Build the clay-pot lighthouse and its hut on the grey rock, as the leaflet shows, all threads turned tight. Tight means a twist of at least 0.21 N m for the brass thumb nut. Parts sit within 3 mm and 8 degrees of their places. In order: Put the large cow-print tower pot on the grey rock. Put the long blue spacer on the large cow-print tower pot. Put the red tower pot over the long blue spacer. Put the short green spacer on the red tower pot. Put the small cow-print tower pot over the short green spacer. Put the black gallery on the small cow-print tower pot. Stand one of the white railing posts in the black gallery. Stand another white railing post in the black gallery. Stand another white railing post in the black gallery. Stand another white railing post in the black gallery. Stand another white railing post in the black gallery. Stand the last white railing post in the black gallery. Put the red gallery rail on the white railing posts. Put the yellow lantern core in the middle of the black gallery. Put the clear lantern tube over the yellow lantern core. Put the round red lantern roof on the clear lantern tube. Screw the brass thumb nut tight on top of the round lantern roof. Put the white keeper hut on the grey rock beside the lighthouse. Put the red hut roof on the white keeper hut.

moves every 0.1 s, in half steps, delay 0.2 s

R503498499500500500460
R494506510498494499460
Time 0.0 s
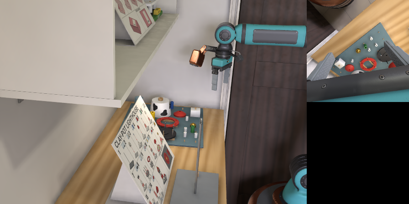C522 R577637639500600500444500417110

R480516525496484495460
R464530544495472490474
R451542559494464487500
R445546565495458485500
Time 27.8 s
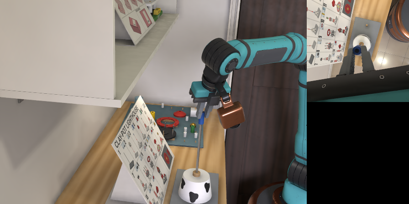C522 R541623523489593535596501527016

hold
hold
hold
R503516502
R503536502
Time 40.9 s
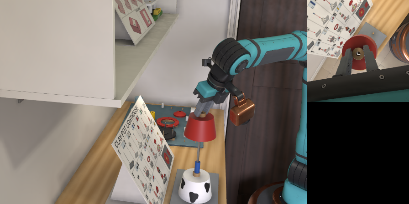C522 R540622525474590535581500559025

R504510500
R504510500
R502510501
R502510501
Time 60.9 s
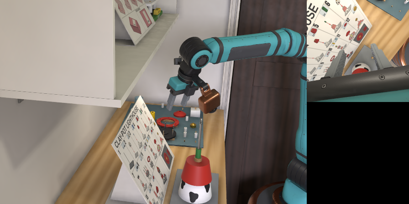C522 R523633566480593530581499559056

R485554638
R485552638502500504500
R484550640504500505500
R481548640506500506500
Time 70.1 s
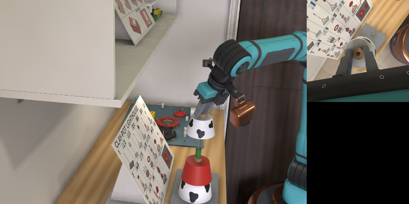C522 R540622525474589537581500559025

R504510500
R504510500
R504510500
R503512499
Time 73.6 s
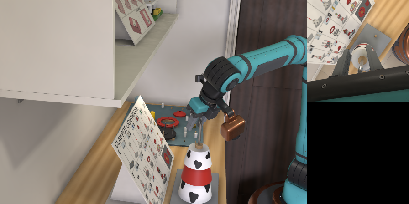C522 R535635532475590536582500557035

R485514650498508499500
R489526650497508498540
R493536647497508498540
R492542645497508498540
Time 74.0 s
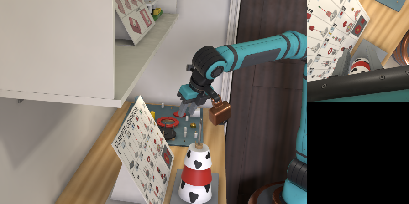C522 R531635555477591535584500554036

R492548645498508499540
R491552644498508499524
R490556641497508498500
R488560640497508498500
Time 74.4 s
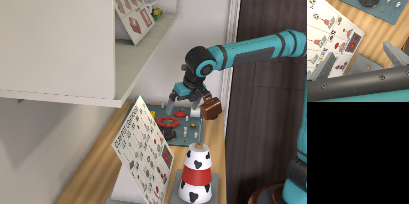C522 R529642578480592534587500550110

R485564638497508498500
R482566634498508499500
R479572632498508499500
R477576628498508499500
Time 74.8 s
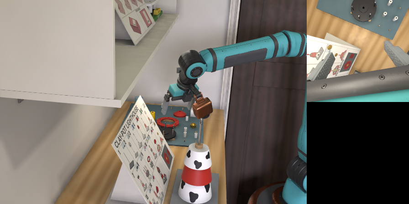C522 R526652600483593533589500546110

R476582626497508498500
R474584622497508498500
R474588613498508499500
R477588600498506499500
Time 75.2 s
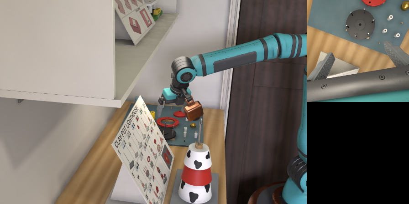C522 R522665621485593532591500542110

R484582574
R490566548500502500500
R495542525
hold
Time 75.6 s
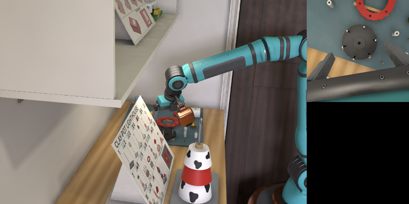C522 R518679636487594531592500539110

hold
hold
hold
R503510499
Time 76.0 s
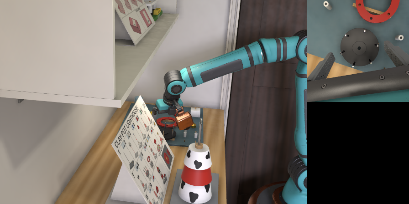C522 R518683638487594532592500539110

R502524501
R502538501
R502544501
R504540500
R504532500
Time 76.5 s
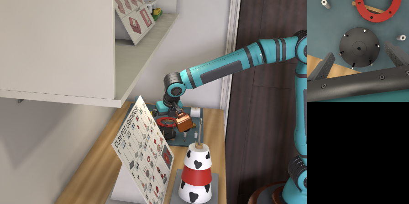C522 R517686638487594532592500539110

R503518499499502502500
hold
hold
hold
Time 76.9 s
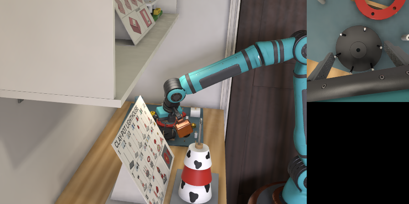C522 R518692638487594532592500539110

R502498501500500500460
R502498501500500500460
R502496501500500500460
R502498501500500500490
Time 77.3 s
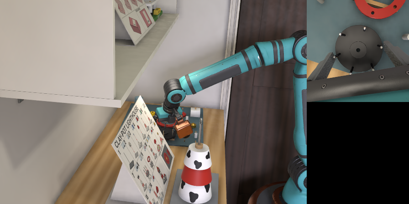C522 R518692638487594532592500538097

R502494501500500500490
R503478499500500500490
R505458496
R508440479
R513428459
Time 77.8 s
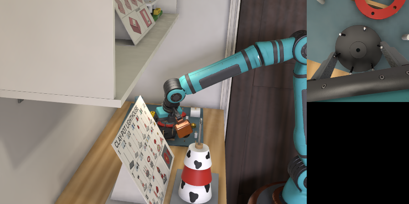C522 R518691638487594532592500538096

R518416431
R524406409
R528402395
R529400389
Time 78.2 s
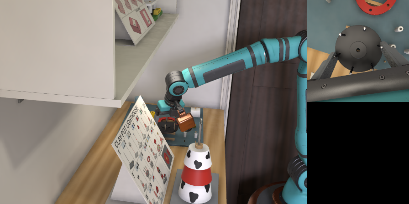C522 R519680631487594532592500538096

R530400388
R528400386
R530400385
R530398385500502500500
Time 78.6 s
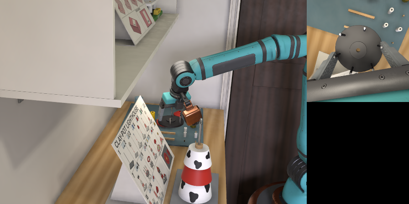C522 R524665613487594532592500538096

R530398385
R527400385
R527400385498502499500
R527402385498504499500
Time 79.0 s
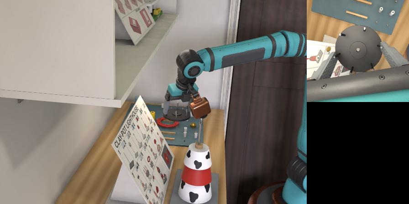C522 R528649595487594532593500537096

R526402383
R527404381
R526408378500502500500
R527412377
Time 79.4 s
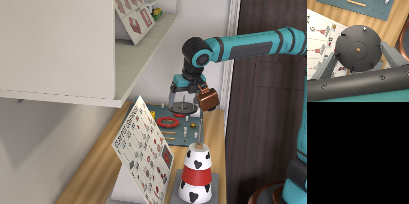C522 R532634577488594532593500536096

R526422371
R526430367
R528444360
R527460358
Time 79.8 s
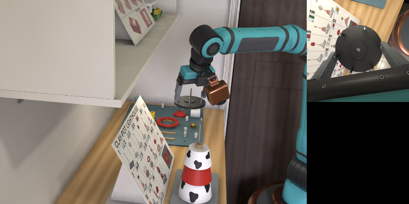C522 R536620557488594532594500535096

R525482361
R523502372
R518518404
R513526440
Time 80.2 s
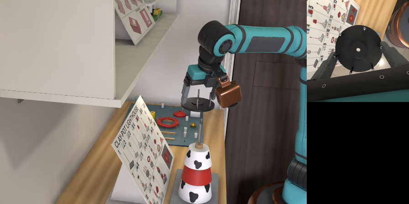C522 R539614534488594532594500535096

R508522472
hold
hold
hold
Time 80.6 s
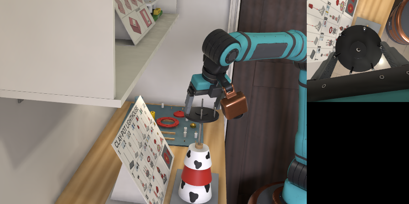C522 R541618524488594532594500535096

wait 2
R503498499499502502500
R504500500
R504502500
R503506502
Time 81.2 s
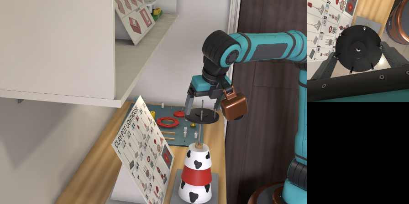C522 R541619524488594532594500535096

R502510501
R502512501
R503512499
R504510500
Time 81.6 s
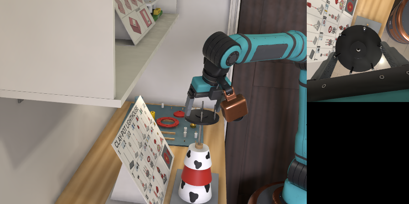C522 R541620524488594532594500535096

R504510500
R503510502
R502512501
R502512501
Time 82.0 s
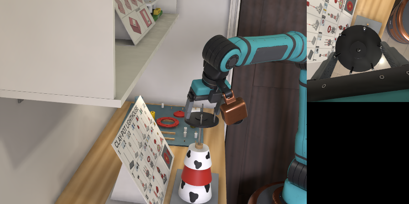C522 R541622524488594532594500535096

R503512499
R503510499
hold
hold
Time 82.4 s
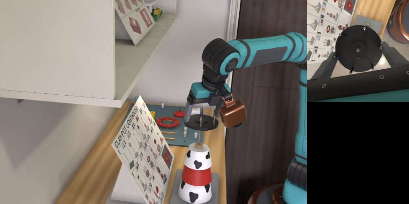C522 R541625524488594532594500534096

R503500502
hold
hold
hold
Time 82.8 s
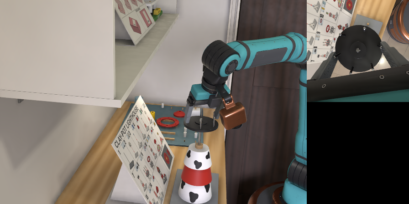C522 R541626524488594532594500535096

R503516499
R503536499
R503556499
R503566499
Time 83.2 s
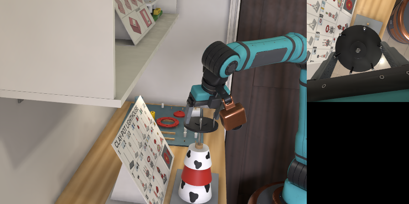C522 R541627524488594532594500534096

R503566499
R503558499
R503546499
R504532500
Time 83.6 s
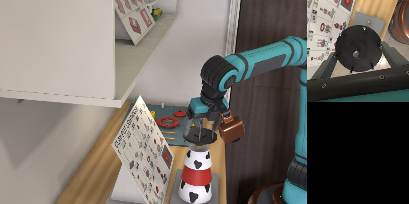C522 R541638524488594532594500534096

R503518499
R503508499500500500510
hold
hold
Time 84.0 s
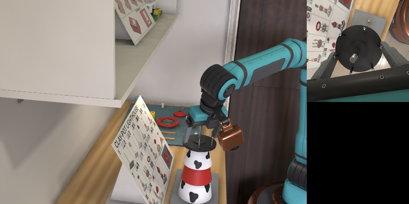C522 R541643524488594532594500534096

hold
R503496502
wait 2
R502474501
R503452502
R502442508
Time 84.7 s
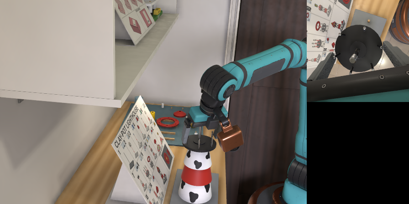C522 R541644524488594532594500534106

R505446519
R505456550
R509468582
R512480612
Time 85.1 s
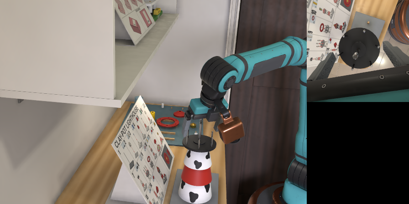C522 R541637525488594532594500535106

R514492632
R514506639
R518522641
R519538640
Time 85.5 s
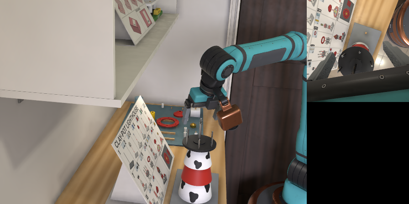C522 R542633540488594532594500535106

R520550633502500501460
R521562629502500501460
R520570626502500501460
R521574625500500500470
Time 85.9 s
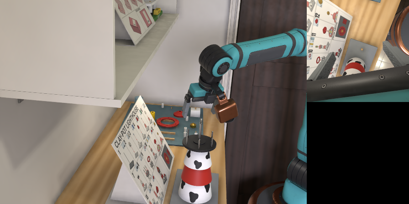C522 R544638562488594532594500535095

R522576623
R522578623
R520576622
R519576623
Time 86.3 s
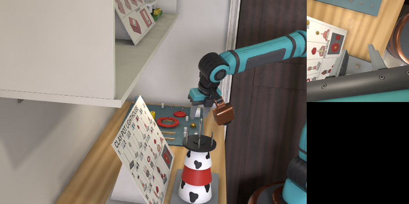C522 R547650582488594532594500535044

R519574623
R519574623
R519574623
R519574623
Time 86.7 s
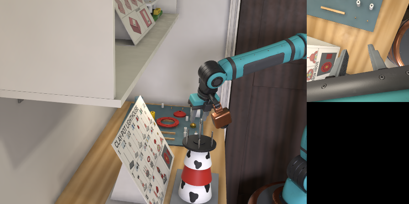C522 R550663602488594532594500535044

R517576622
R517576615
R515576600
R511568574
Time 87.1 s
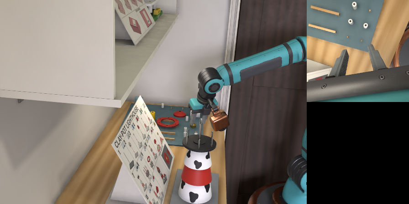C522 R552675621488594532594500535044

R507556546
R504536524
hold
hold
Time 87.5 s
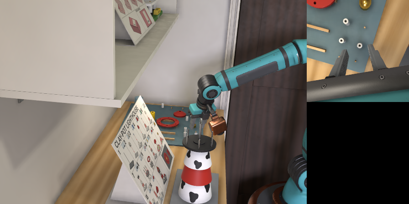C522 R554687635488594532594500535044

hold
hold
R502508501500500500486
R502518501
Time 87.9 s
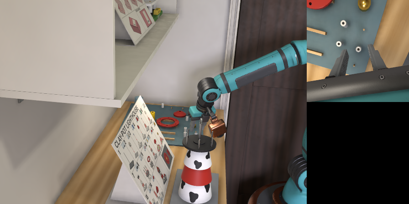C522 R554689636488594532594500535044

R502530501
R502534501
R503530499
R503524499
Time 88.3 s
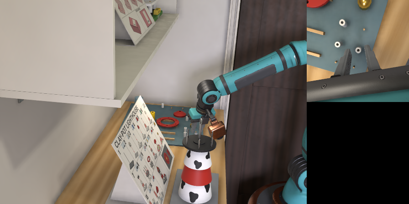C522 R554693636488594532594500534030

hold
hold
hold
R502498501500500500470
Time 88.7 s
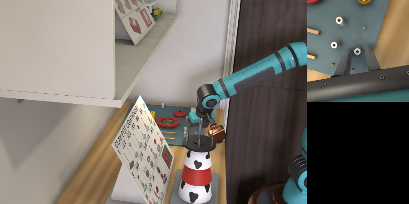C522 R554697636488594532594500535030

hold
hold
hold
R503496499
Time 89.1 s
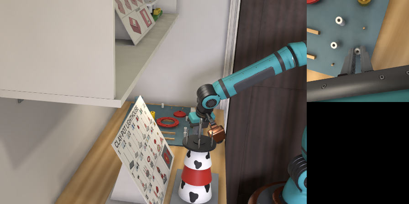C522 R554697636488594532594500535012

R503480499
R502462497
R500446481
R499438462
R498430433
R495420411
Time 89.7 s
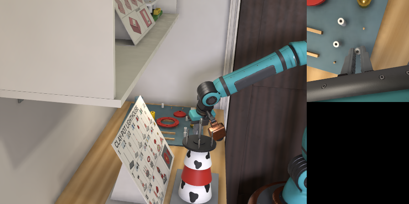C522 R554693636488594532594500535012

R494414394
R494412386
R496412383
R495410380
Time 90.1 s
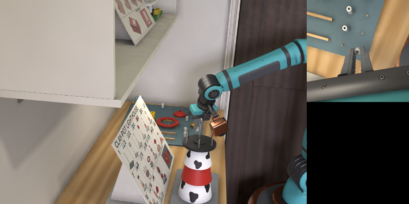C522 R553681623488594532594500535012

R495410380
R495410380
R497410381
R497408381
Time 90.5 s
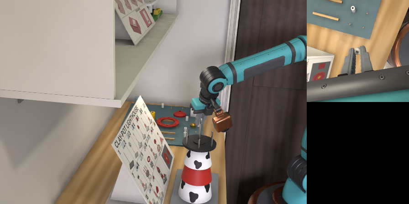C522 R552667605488594532594500535012

R497406381
R497406381
R497408384
R497408384
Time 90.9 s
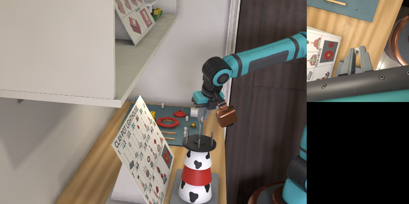C522 R551653586488594532594500535012

R497408384
R496408383
R497408381
R495412380
